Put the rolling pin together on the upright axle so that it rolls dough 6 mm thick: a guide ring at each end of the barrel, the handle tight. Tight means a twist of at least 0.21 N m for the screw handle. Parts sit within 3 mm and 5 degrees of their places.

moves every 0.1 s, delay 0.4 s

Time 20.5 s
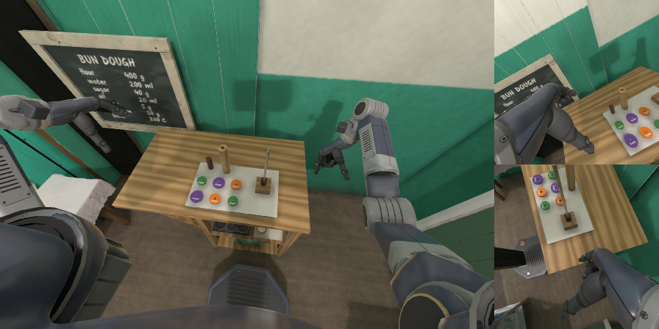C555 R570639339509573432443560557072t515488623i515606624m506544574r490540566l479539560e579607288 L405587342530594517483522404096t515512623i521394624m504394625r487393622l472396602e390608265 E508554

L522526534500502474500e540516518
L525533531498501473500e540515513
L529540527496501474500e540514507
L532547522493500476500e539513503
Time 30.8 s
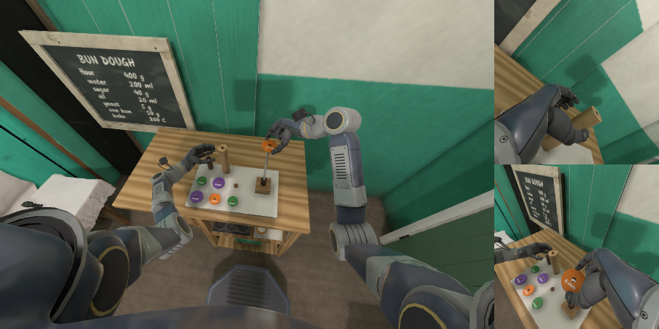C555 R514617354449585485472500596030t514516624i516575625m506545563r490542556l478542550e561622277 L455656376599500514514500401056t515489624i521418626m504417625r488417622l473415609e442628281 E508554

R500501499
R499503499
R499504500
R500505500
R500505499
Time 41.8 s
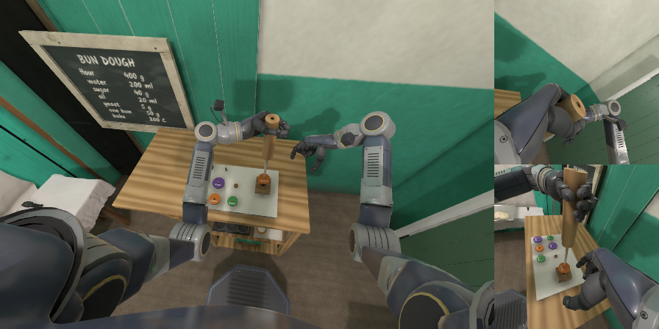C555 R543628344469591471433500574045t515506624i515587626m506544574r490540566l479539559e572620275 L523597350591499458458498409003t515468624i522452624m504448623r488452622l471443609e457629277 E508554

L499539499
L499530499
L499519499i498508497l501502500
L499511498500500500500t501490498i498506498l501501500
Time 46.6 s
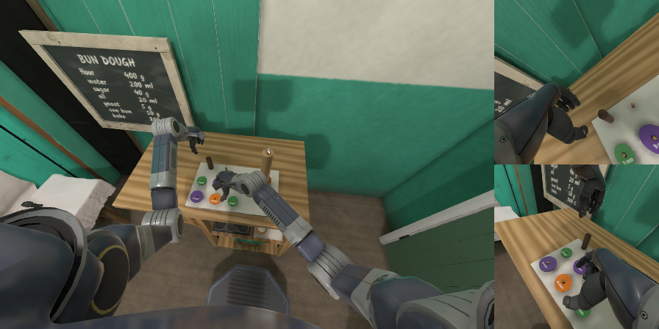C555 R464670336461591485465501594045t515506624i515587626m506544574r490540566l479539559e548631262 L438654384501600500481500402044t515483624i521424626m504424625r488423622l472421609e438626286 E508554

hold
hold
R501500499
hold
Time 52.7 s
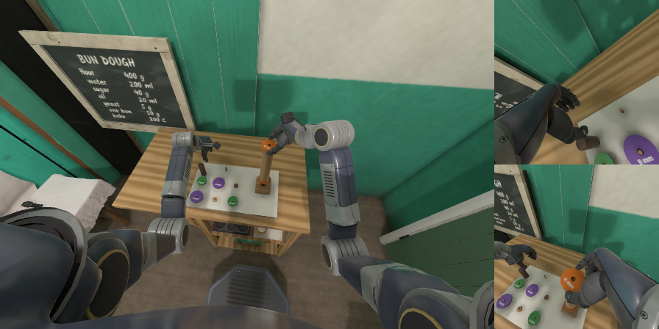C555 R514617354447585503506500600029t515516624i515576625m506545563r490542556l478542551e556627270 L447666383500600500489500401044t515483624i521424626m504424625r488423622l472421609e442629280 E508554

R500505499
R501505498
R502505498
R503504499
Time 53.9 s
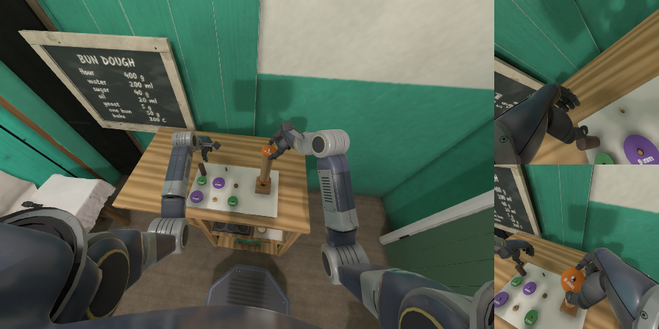C555 R515624354447585503506500600029t514516624i515575625m506545563r490543556l478542551e556629266 L447666383500600500489500401044t515483624i521424626m504424625r488423622l472421609e442628281 E508554

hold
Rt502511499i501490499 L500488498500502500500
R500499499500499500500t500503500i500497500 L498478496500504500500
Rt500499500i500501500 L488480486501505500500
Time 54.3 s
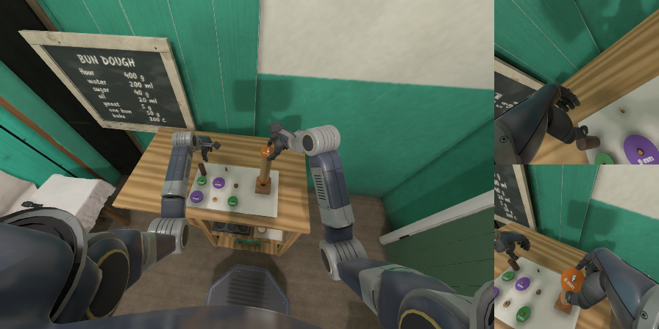C555 R514625354458590502506501600029t514516624i515575625m506545563r490543556l478542551e556628269 L447666383500600500489500401044t515483624i521424626m504424625r488423622l472421609e442628281 E508554

Rt500498500i500502500 L480491476500506500500
Rt500497500i500503500 L481509477500506499500
Rt500496500i500505500m500500501 L487525484500506499500
Rt500492500i500509500m500499505r500500503l500499501 L494531492
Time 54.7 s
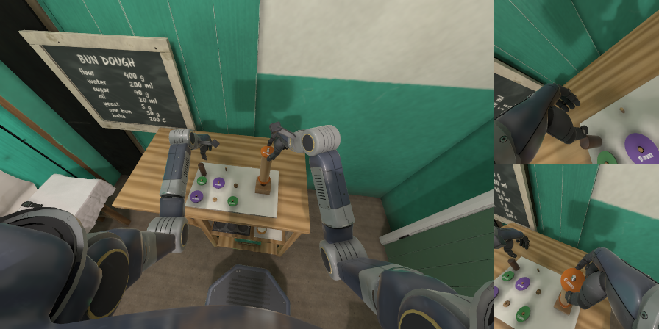C555 R514625354457590502505501600030t515515624i515576626m506545563r490543556l478542551e556627269 L447661382500600500486500401044t515483624i521424626m504424625r488423622l472421609e441628281 E508554

Rm500498507r500500504l501498506 L499529498
Rt501496500m500498508r500497507l500498504 L500523499
Rm500500506r500498505l501498504 L500517498t500496500i500506500m500504500r500504500l500505500
Rm500501504r500499502l501499503 L500509498t500495500m500505500r500505500l500506500
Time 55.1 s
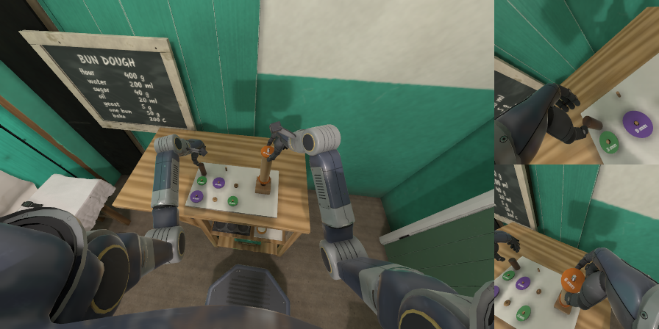C555 R514625354458591502505501600035t514512624i515580626m506545563r490543556l478542551e556627269 L439664374501600501478501403044t515483624i521424626m504423625r488423622l472421609e440631274 E508554

Rr500500502 Li500507500m500505500r500505500l500506500
Rr500500502 Lt500496500i500507500m500505500r500505500l500506500
Rm500500501l500500502 Lt500496500i500507500m500505500r500505500l500506500
Rr500500502 L501499500500501501500t500496500i500507499m500505500r500505500l500505500
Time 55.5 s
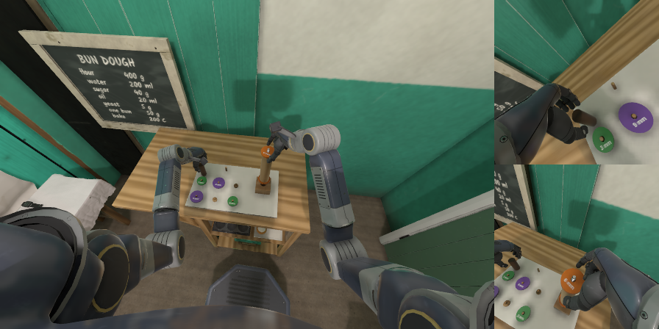C555 R514625354458591502505501600044t515506624i515587626m506543572r490541563l478539555e556627269 L439675373501600500477500403043t515482624i521425626m504424625r488424622l472422609e440632272 E508554

Lt500496500i500507499m500505500r500505500l501505500
L500499499500500500500t500496500i500506500m500505500r500505500l501505500
Lt500501500i500501500m500505500r500505500l500505500
Lm500505500r500505500l500505500
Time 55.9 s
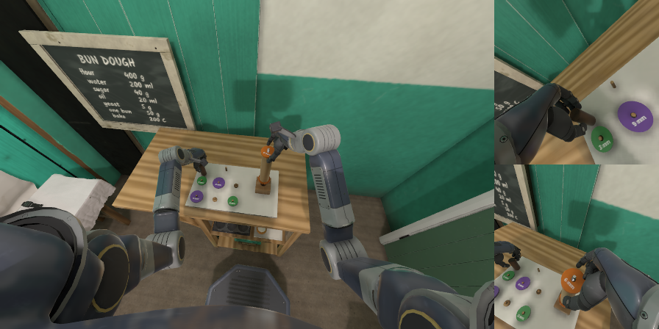C555 R514625354458591502505501600045t515506624i515587626m506544574r490541565l479539558e556627269 L439676373501600500477500403029t515477624i521435626m504431625r488431622l472430609e440632272 E508554

Lt500496500i500504499m500501500r500507500l500506500
Lt501485497i500508498m500501499r500506500
Lt501477494i499512497m500502498
L501499499i499512496m500505498
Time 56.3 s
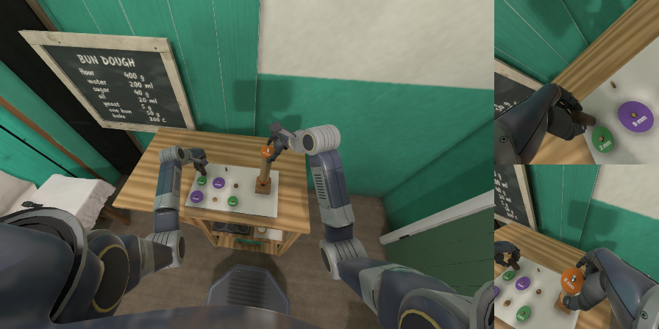C555 R514625354458591502505501600045t515506624i515587626m506544574r490541566l479539559e556627269 L439676373500600500476500403023t515476625i521439626m504437626r488437622l473437609e440632272 E508554

R501495499e501495500 L500494499t502480494i499514495m500507497r500502500l500502500e501494501
R501486499e501486500 L500485499i499515495m500508497e500486501
R500478499e501480501 L501478499t503480494i499515495e500480502
R500475498e501478502 L501475499i499515495e500479502
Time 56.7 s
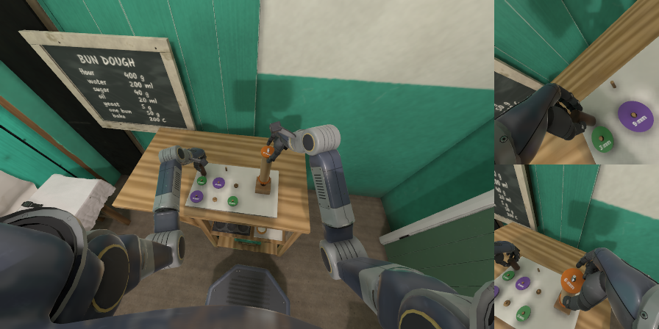C555 R514625354458591502505501600045t515506624i515587626m506544574r490541566l479539559e556627269 L439676373500600500476500403021t515473624i521439626m504437626r488444622l473442609e440632272 E508554

R501475498e500478503 L500474499t503479493e500479502
R501478499e500479501 L500478499t503478493i499516494e500479502
R500485499e500481497 L501485499i498516494m501508497e500479501
hold
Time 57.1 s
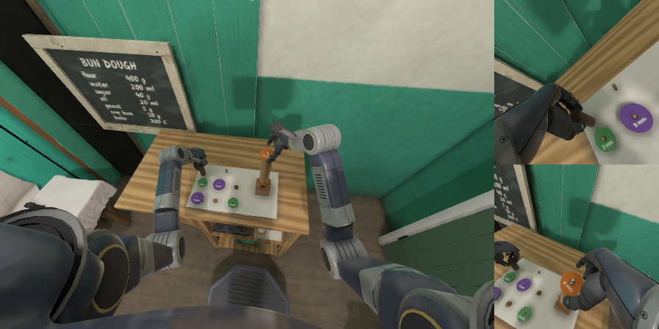C555 R514625354457590502505501600045t515506624i515587626m506544574r490541566l479539559e556627269 L439676373500600500476500403020t515473624i521439626m503437625r488446622l473444609e440632272 E508554

Lt503477493i498516494
hold
hold
hold
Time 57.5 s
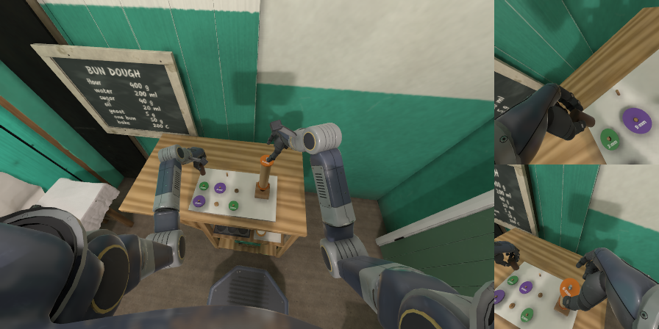C555 R514625354458591502505501600045t515506624i515587626m506544574r490541566l479539559e556627269 L439676373500600500476500403019t515472624i522440626m503437626r488446622l473444609e440632272 E508554

R511493498 L506487497500499500500
R522490497t500504500i500497500 L513476495500497500500t503476492i498517493m501509496
R524504498501499503500t500511500i500489500 L524468493500496500500
R521523499501498506500t500506500i500495500m500500499r500500499l500501500 L533463490500494500500t503475491i498518493
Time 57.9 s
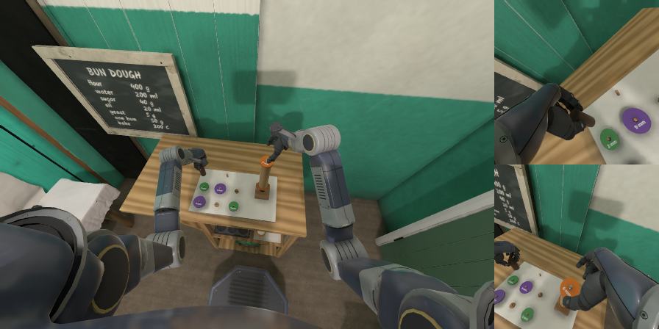C555 R514625354458591502505501600045t515506624i515587626m506544574r490541566l479539559e556627269 L439676373500600500476500403019t515472624i522440626m504437626r488446622l473444609e440632272 E508554

R515540500500498508500t500501500i500499500m500499500r500499500 L537461489500493500500
R509550501500498509500t500503500i500497500m500500501 L538461489500493500500
R505554501500498509500m500500501 L537461490500493500500
R505554501501498509500 L537461490499493500500
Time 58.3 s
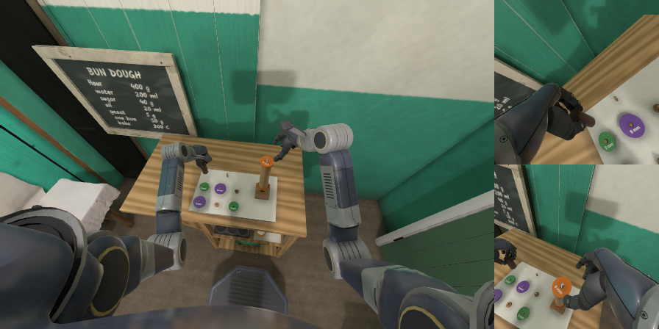C555 R521624354456590502505500600039t515510624i515583626m506544574r490541566l479539559e558628268 L445668372501600500480500402019t515472624i522440626m504437625r488446622l473444609e442632271 E508554

R504554500501498509500t500505500i500494499m500500499 L537460490499493500500
R504554500501498509500t500514498i501485497m500500497r500500497l501500498 L537460489500493500500
R503554500501498509500t500501500i500501500m500500499r500501500l501500500 L537461489500493500500
R501553499500498509500m500500501r500500501 L537461489500493500500
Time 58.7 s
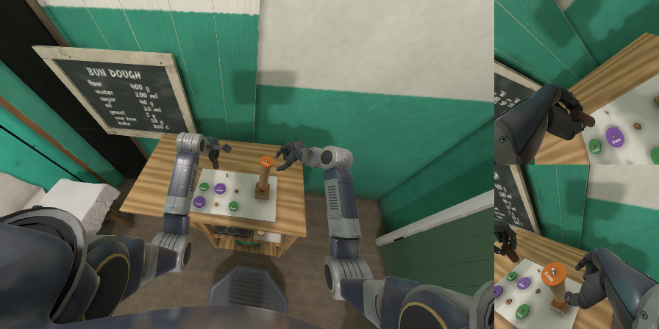C555 R525645355445583500501501600031t515515624i515578626m506543575r490540566l478539559e556632257 L461650368500600501491501400019t515472624i522440626m504437626r488446622l473444609e445632272 E508554

R499549499500498508500i499508501 L537461489499493500500
R496542499501498506500 L537461489499493500500
R491530498501499504500 L539465489500493500500
R486520498t500499500 L542470488500493500500
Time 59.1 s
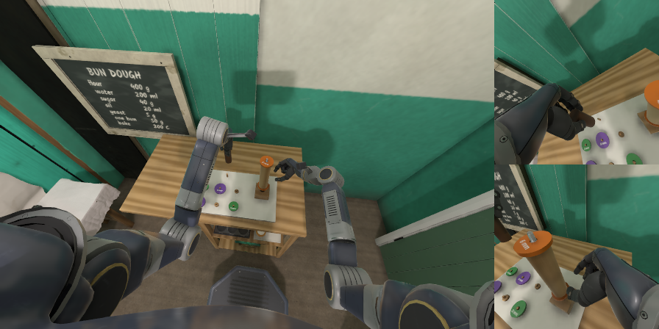C555 R526669356433575498497500600017t515524623i516568624m506543573r490540565l479539558e556633253 L478633364500600501502501400019t515472624i522440626m504437626r488446622l473444609e450628281 E508554

R482513498 L545481486500493500500
R481510497500500500500 L543493486500494500500
R482509497 L529505491500496500500
R484507499 L513511496500498500500
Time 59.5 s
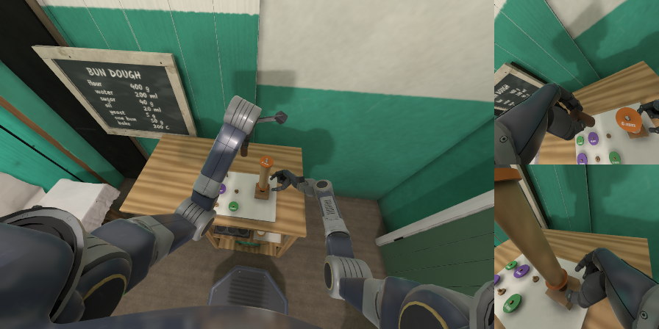C555 R524687355426567496494500600027t515518624i515576625m506543574r490540566l479539559e556632258 L494617359500600500513500401019t515472624i522440626m504437626r488446622l473444609e460621291 E508554

R489503499 L503509498
R495500499 L499503499
hold
hold
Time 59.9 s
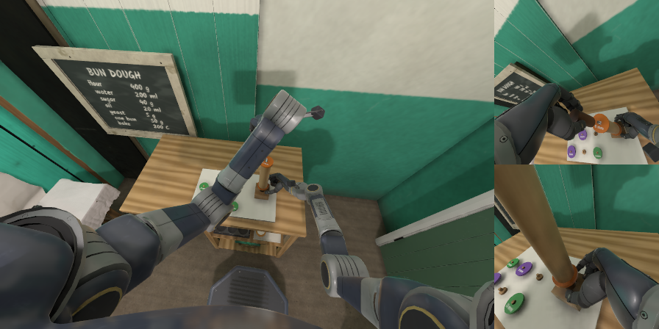C555 R516693355426567496494500600028t515517624i515576625m506543574r490540566l479539559e554631259 L512613355500600501522501403019t515472624i522440626m504437626r488446622l473444609e471615294 E508554

Lt504476492i498519492m501510496
hold
hold
hold
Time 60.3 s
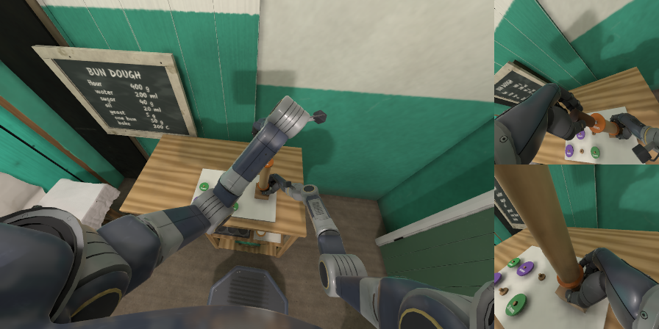C555 R514694355426567496494500600028t515517624i515576625m506543574r490540566l479539559e554631259 L513616355500600500523500403019t515472624i522440626m504437626r488446622l473444609e471615293 E508554

R499499499 L498499499
R498499499 L498500499
L498500499
hold
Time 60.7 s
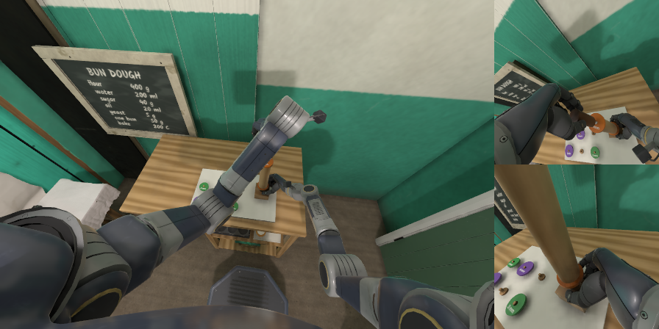C555 R514694355426567496494500600028t515517624i515576625m506543574r490540566l479539559e553631259 L513616355500600500523500403019t516472624i523440626m504437625r488446622l473444609e471615293 E508554

hold
hold
L500500499
L501502499
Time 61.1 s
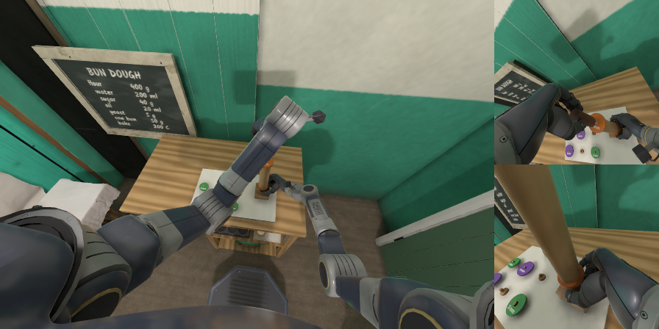C555 R514694355426567496494500600028t515517624i515576625m506543574r490540566l479539559e553631259 L512616355500600500523500403019t516472624i523440626m504437625r488446622l473444609e471616293 E508554

L502504499
L501504499
L500504499
L499504499
L499503498
L499502498
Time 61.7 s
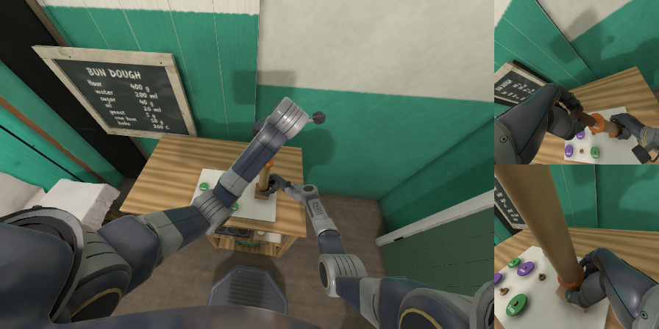C555 R514694355426567496494500600028t515517624i515576625m506543574r490540566l479539559e553631259 L513617355500600500523500403019t516472624i523440626m504437625r488446622l473444609e471616293 E508554

L499502499
L499502499
L499503499
L500503499
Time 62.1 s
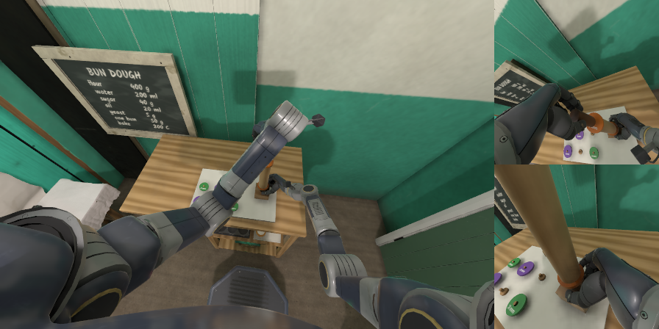C555 R514694355426567496494500600028t515517624i515576625m506543574r490540566l479539559e553631259 L513619355500600500523500403019t516472624i523440626m504437625r488446622l473444609e470617292 E508554

L500504499
L499504499
Li497520492
hold
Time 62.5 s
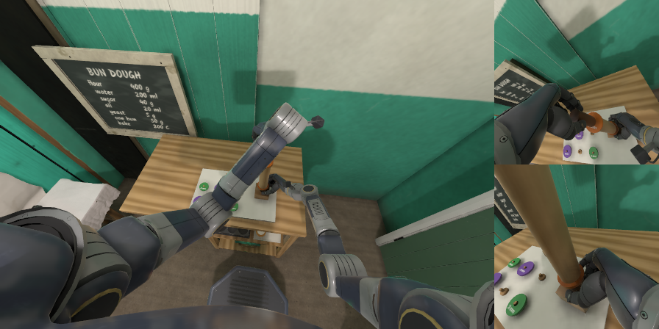C555 R514694355426567496494500600028t515517624i515576625m506543574r490540566l479539559e553631259 L513620355500600500523500403019t516472624i523441626m504437625r488446622l473444609e470617292 E508554

hold
R501499498t500504500i500496500
R502499497t500505500i500495500
R501499497t500505500
